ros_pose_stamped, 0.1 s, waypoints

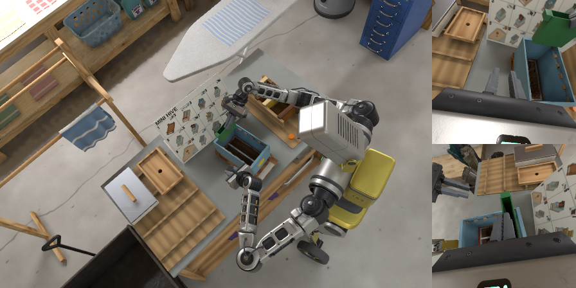R 564 33 1067, 10 75 -65, 99 -13 0, 2. L 457 200 1015, 74 -19 -65, -26 -97 -1, 22. Base. Camera 2 574 2486, 35 -28 -89, -83 -53 -16
right_pose: {position: {x: 0.5641, y: 0.0325, z: 1.0669}, orientation: {x: -0.684, y: -0.600, z: -0.314, w: 0.273}}
right_gripper: {position: 0.0019}
left_pose: {position: {x: 0.4566, y: 0.2003, z: 1.0151}, orientation: {x: 0.899, y: -0.119, z: 0.418, w: 0.050}}
left_gripper: {position: 0.0219}
base: {forward: 0.0000, left: 0.0000, turn_left: 0.000}

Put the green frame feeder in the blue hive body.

right_pose: {position: {x: 0.5641, y: 0.0325, z: 0.9969}, orientation: {x: -0.685, y: -0.599, z: -0.313, w: 0.273}}
right_gripper: {position: 0.0002}
left_pose: {position: {x: 0.4565, y: 0.2008, z: 1.0148}, orientation: {x: 0.899, y: -0.119, z: 0.418, w: 0.050}}
